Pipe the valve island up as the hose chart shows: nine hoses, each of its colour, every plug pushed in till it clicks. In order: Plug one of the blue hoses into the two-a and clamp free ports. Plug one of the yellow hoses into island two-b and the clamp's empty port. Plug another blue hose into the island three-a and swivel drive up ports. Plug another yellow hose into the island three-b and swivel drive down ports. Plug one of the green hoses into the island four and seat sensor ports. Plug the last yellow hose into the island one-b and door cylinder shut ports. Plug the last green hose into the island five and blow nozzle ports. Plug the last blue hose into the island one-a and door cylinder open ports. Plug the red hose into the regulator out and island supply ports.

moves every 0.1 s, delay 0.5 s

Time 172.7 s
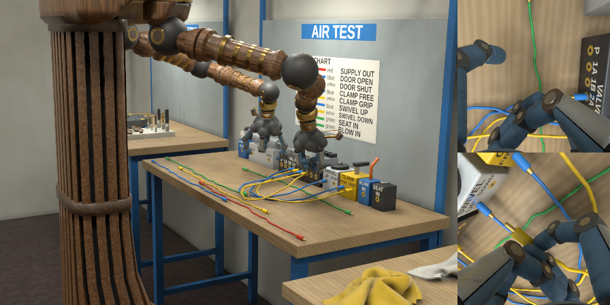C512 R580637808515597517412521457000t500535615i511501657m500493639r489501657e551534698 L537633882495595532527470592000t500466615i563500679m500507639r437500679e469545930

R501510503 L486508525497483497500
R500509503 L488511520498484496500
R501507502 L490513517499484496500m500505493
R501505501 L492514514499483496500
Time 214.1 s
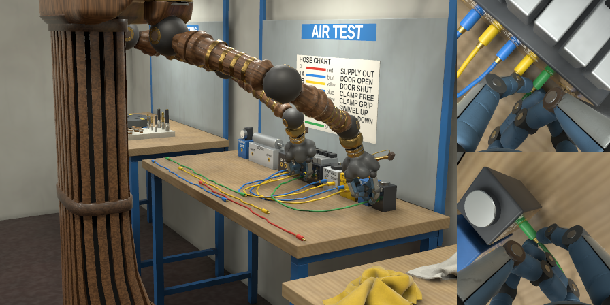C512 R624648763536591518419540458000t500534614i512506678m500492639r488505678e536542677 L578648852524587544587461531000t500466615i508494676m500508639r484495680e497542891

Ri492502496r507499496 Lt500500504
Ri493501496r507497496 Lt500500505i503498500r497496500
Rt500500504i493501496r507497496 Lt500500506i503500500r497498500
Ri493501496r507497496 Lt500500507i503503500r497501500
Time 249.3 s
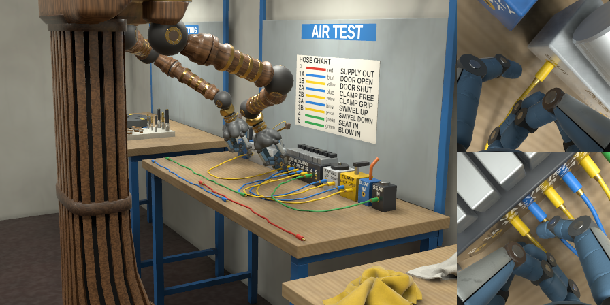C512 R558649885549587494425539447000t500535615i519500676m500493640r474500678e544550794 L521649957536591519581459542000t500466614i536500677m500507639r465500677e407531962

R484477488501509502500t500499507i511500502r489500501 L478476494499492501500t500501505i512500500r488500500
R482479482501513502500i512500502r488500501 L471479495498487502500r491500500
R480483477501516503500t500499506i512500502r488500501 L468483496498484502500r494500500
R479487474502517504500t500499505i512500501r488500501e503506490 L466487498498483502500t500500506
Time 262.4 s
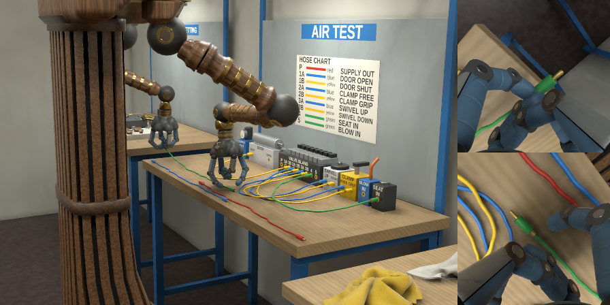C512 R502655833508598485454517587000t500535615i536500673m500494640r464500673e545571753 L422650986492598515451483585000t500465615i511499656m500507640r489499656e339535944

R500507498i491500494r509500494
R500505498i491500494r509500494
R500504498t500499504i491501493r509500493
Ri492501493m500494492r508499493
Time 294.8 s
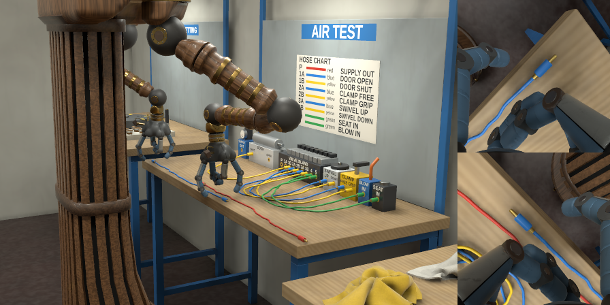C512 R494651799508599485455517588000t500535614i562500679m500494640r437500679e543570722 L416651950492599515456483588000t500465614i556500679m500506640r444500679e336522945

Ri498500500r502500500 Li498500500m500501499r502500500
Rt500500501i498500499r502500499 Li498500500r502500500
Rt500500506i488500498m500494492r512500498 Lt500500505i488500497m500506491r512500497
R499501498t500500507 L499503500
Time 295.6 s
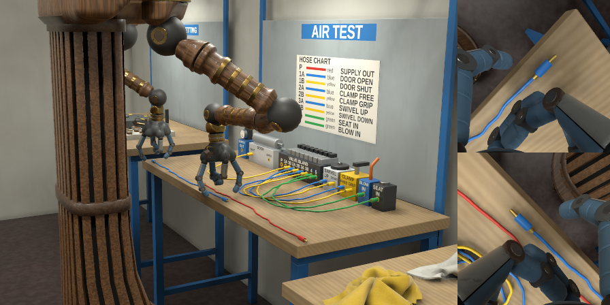C512 R494651799508599485455517588000t500535614i557500679m500494641r442500679e543570722 L416651950492599515456483588000t500466615i551500679m500506641r449500679e336522945

R500508497i489500496r511500496 L499509500t500501504i489500495m500506491r511500495
R500509498i489500496r511500496 L499509500t500501503i490500495r510500495
R501510498i490500495r510500495 L499509501i490500495r510500495
R501510497t500500505i490500495m500494492r510500495 L499508500t500501504i490500494r510500494
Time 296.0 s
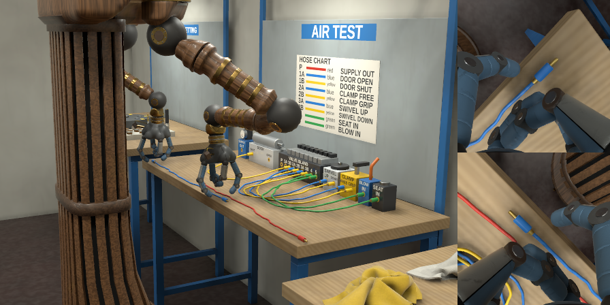C512 R494653798508599485455517588000t500535616i542500676m500494640r457500676e543570721 L416654951492599515456483588000t500465615i536500674m500506640r464500674e336524945

R500510497t500500506i490500495r510500495 L499508499t500501505i490500494r509500494
R500508498t500500507i490500494m500494492r510500494 L499507499t500500506i491499494r509500494
R501507498i491500494r509500494 L499505500t500500507i491498493r509500493
R501507498i491501494r509501494 Li492498493r508499493
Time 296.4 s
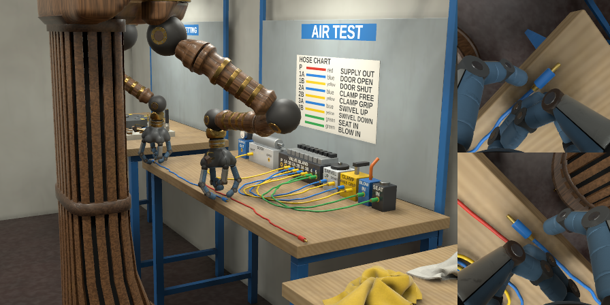C512 R494657798508599485455517588000t500534615i529500671m500493639r470500671e543571721 L416659952492599515456483588000t500465615i523500668m500507639r477500668e337527945

Rt500499503i491501493m500494491r509501493
R499503498i492501493r508501493 Lt500501504r507500495
Ri492501493r508501493
Rt500499505 L499499499
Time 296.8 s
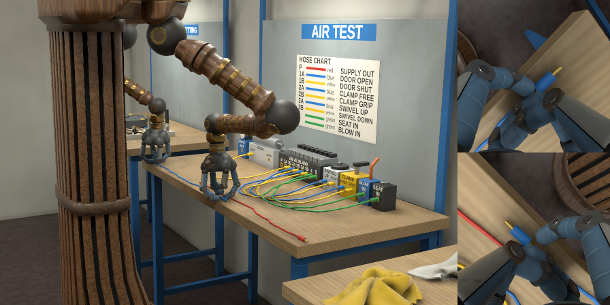C512 R494660797508599485455517588000t500535615i516500663m500493640r483500663e542572720 L415661952492599515456483588000t500465615i512501660m500507639r488500660e337529945

L499497499
R498500498t500500506 L499493498
R498498498t500500507 L500490498
R499495498 L500486499t500500507
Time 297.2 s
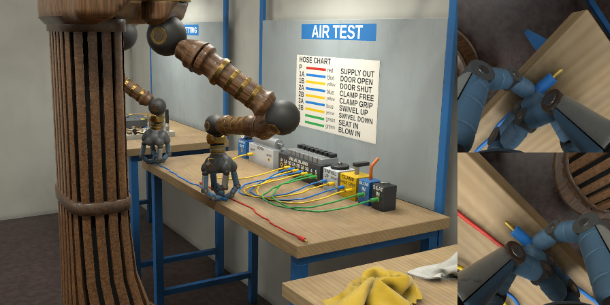C512 R495661797509599486456517588000t500535615i511500658m500493639r487500658e542572720 L415661952492599515456483588000t500465615i511500658m500506640r488500658e337529945

R500491498 L500484499r506500496
R500487498 L500481499
R499485499 L499480499t500502504
R499482499 L500487498i494499496
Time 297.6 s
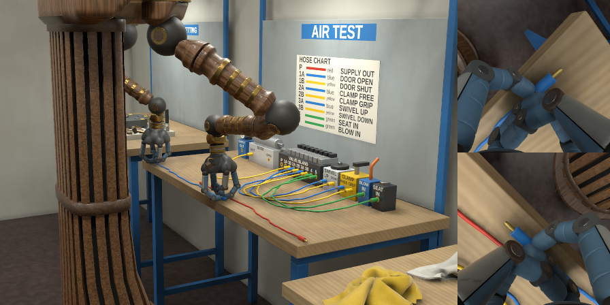C512 R495661797509599486456517588000t500535615i510500657m500493639r487500658e542572720 L415660952492599515456483588000t500465615i511499658m500507639r488499658e337529945

R500481499 L499495499
R500487499
hold
hold
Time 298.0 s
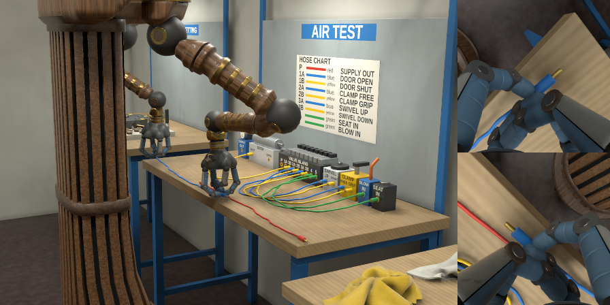C512 R495657797508599485455517588000t500535615i510501657m500494640r487501658e543571719 L415652952492599515456483588000t500465615i511499658m500506640r488499659e336524945

hold
R503498502499498500500 L504497500501502500500
R507495507499496500500 L509495501501504500500
R514490514499492501500 L516491502500508500500
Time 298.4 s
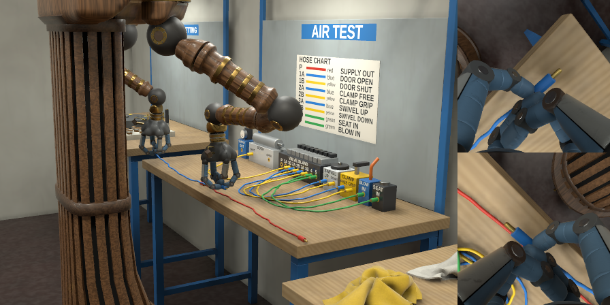C512 R495650797508599485455517588000t500535615i510501657m500494639r487501658e544569719 L415650952492599515456483588000t500466615i511498659m500507639r488498659e335521945

R520486519498488502500 L523487504500511500500
R525483525498486502500 L529484505500514500500
R528481528498484502500 L533482506500516500500
R529480529498483502500 L534481506501517500500
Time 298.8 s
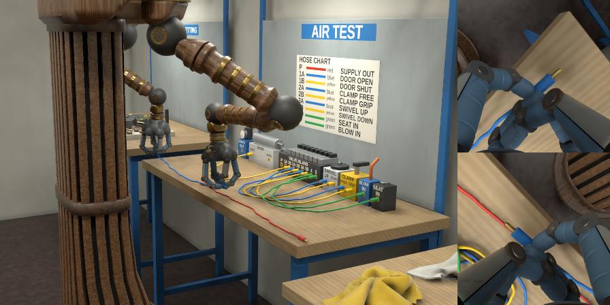C512 R495650798508598485453518587000t500535615i510501657m500494640r487501658e544568720 L416650952493598516458482589000t500466615i511498659m500507640r488498659e336521945

R530480530498483502500 L535480506501517500500
R529481530498483502500 L534481505500517500500
R527483532498483502500 L535482505500517500500
R524488536497483501500 L536485502501517499500
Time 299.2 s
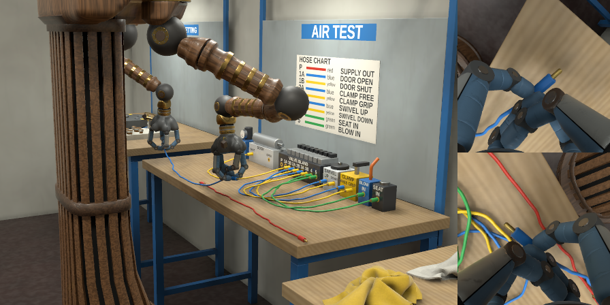C512 R505644807509598483438518576000t500535615i510501657m500494639r487501658e550562728 L428644955495598517475482595000t500466615i511499659m500507639r488498659e344516951

R521492539497483501500 L537488499501517499500
R518496543497483500500 L539493495500516500500
R515499545498483500500e497487547 L541496492500517500500
R514500546498483500500e494488547 L542498489501517499500
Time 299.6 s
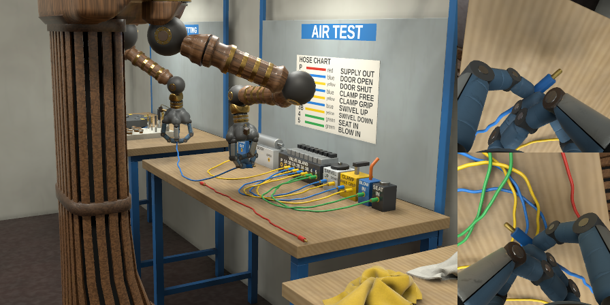C512 R519635821510598482419519556000t500535615i510501657m500494640r487501658e556551740 L443636957499598518500482598000t500466615i511499659m500507639r488498659e357509957

R515500546498483499500e492490545 L542499488501517499500
R515501546498483499500e489492545 L541500488500517499500
R514501546498483500500e487492544 L541500487500517499500
R514501544498483499500 L542500488501517499500
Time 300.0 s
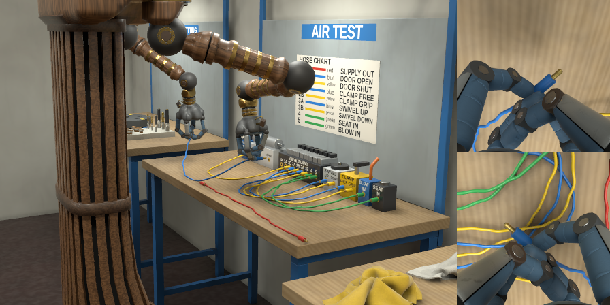C512 R528633840513597479407519532000t500535615i510501657m500494640r487501658e558544757 L461632957504598518526481595000t500466615i511499659m500507639r488498659e371505961

R513504542498483499500 L541500488501517499500
R511509536498483499500 L538502488501517499500
R508515528498483498500 L535505489500516499500
R504521520498483498500 L529509490500516499500
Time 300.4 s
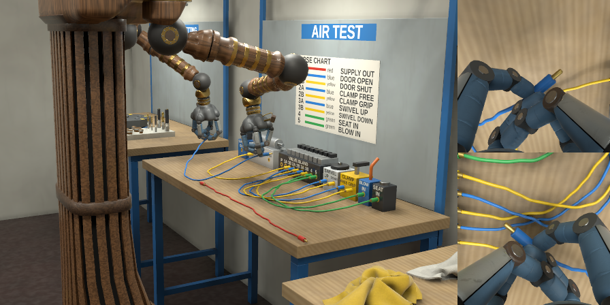C512 R536633861518596478402519506000t500535615i510501657m500494639r487501658e554539778 L480633952510598517549481585000t500466615i511499659m500507639r488498659e387505963

R502525515498483498500 L523512491501516499500
R501525511499485498500e487508516 L516514492501515499500
R501522508499487498500 L512513494500512499500
R501515505500490498500 L507509496500508499500
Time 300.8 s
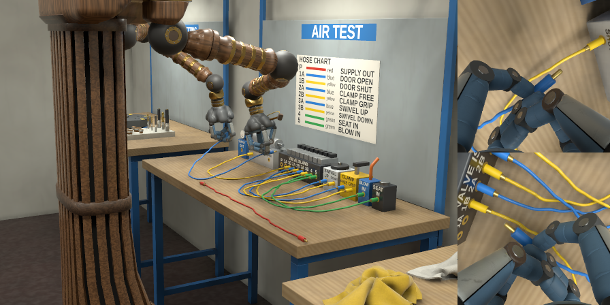C512 R542636879523595478404519479000t500535615i510501657m500494640r487501658e548537795 L498634947514598514570480569000t500466615i511499659m500507640r488498659e403507964

R500509503500494499500 L504505497500505500500
R499504500 L502502497500503500500
hold
hold
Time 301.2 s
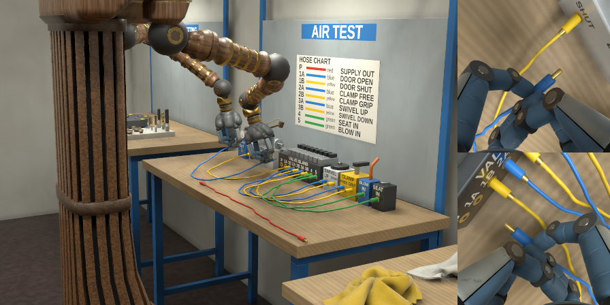C512 R543647886530593480412519456000t500536615i510501657m500494639r487501658e541540804 L507640943517598511584479551000t500466615i511499659m500507639r488498659e413511963

hold
hold
R503501500t500498505m500496495
R507502501500500501500i494500496
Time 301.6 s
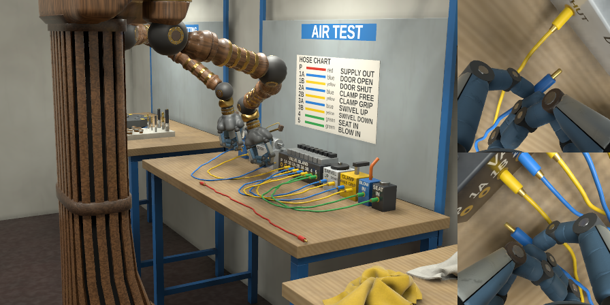C512 R543650888532593482416519450000t500535615i510501657m500494640r487501658e539542807 L509643943518598510587479545000t500466615i511499659m500507640r488498659e416513962

R512504503499501503500t500499507m500496495r506500496
R514505504499501504500t500499506
R514504504499501503500t500499503
R514503503499501503500t500498502
R510502502
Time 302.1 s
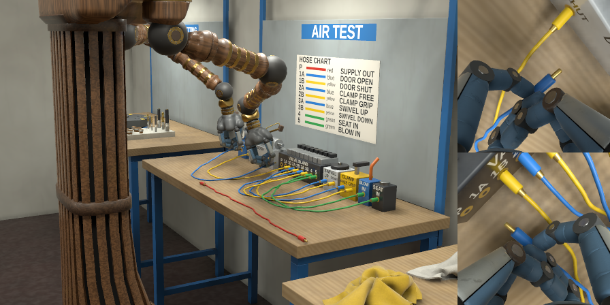C512 R544651888533593482416520450000t500535615i510501657m500494639r487501658e539542807 L509643943518598510587479545000t500466615i511499659m500507639r488498659e415513962

R507500502
R504499502
R504498502501499498500
R503497501502498496500
